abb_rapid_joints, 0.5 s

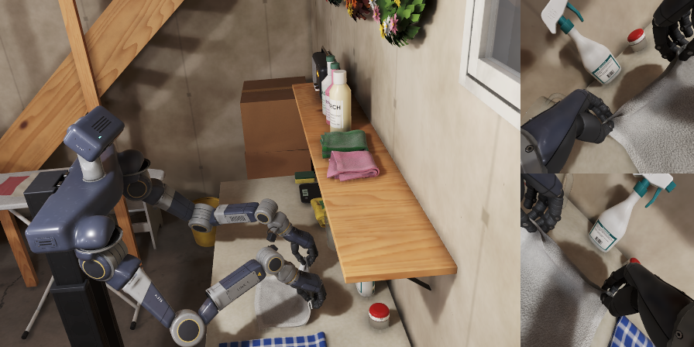R joints 15 47 -46 70 21 -68 19, 644 -92 67, 3 1 -100, 98 20 4, 0, tips 17 45 121, 22 61 125, 4 59 125, -13 55 122, -28 57 109. L joints 17 47 -46 72 21 -67 18, 644 103 68, 5 -1 -100, -98 18 -5, 3, tips 16 -43 122, 20 -62 125, 4 -60 125, -13 -56 122, -28 -57 109. Torso joints 620. Base. Camera 560 -1302 1170, -3 89 -46, 100 -2 -9
T_ROB_R: MoveAbsJ [15.1,47.5,-45.6,70.3,21.1,-67.5,18.5], vmax, fine, tool0;
T_ROB_R: g_MoveTo 0.0;
T_ROB_R: Set_thumb [17.3,45.0,121.3];
T_ROB_R: Set_index [21.8,61.0,125.1];
T_ROB_R: Set_middle [3.9,59.2,124.7];
T_ROB_R: Set_ring [-12.5,54.8,121.7];
T_ROB_R: Set_little [-27.6,56.8,109.4];
T_ROB_L: MoveAbsJ [16.9,47.0,-46.1,71.5,21.0,-67.3,18.5], vmax, fine, tool0;
T_ROB_L: g_MoveTo 2.8;
T_ROB_L: Set_thumb [16.3,-43.4,122.0];
T_ROB_L: Set_index [20.4,-62.1,125.4];
T_ROB_L: Set_middle [4.3,-60.4,125.4];
T_ROB_L: Set_ring [-12.5,-55.6,122.0];
T_ROB_L: Set_little [-27.7,-57.5,109.4];
Set_torso [620.1];
Set_base [0.0,0.0,0.0];

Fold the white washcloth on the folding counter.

T_ROB_R: MoveAbsJ [20.1,44.4,-46.8,88.5,19.5,-79.0,21.3], vmax, fine, tool0;
T_ROB_R: Set_thumb [19.1,69.9,108.3];
T_ROB_R: Set_index [20.3,42.5,117.7];
T_ROB_R: Set_middle [4.4,50.9,120.7];
T_ROB_R: Set_ring [-12.5,55.4,121.7];
T_ROB_R: Set_little [-27.5,57.3,109.4];
T_ROB_L: MoveAbsJ [21.8,44.1,-47.1,89.4,19.5,-78.7,21.1], vmax, fine, tool0;
T_ROB_L: g_MoveTo 0.0;
T_ROB_L: Set_thumb [19.2,-68.9,108.6];
T_ROB_L: Set_index [20.4,-41.9,117.3];
T_ROB_L: Set_middle [4.7,-50.3,120.8];
T_ROB_L: Set_ring [-12.5,-54.7,122.0];
T_ROB_L: Set_little [-27.7,-56.5,109.4];
Set_base [0.0,-0.2,0.0];
